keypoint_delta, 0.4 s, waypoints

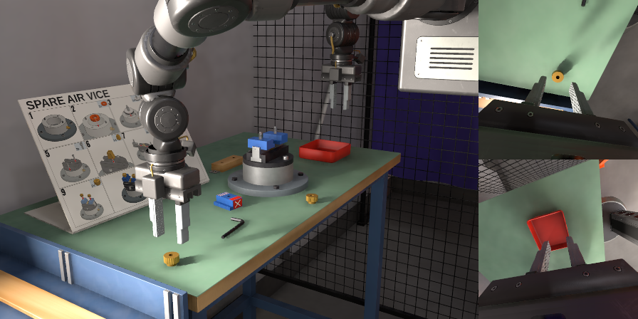R 301 265 1524, 0 100 0, 78 0 -63, 32. L -127 365 824, 1 100 0, 82 -1 -57, 46. Base. Camera 427, 0 27 96, 100 2 0

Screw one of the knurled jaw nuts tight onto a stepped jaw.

R500501501500499500500499500 L500545498498501502498500502 B500500500
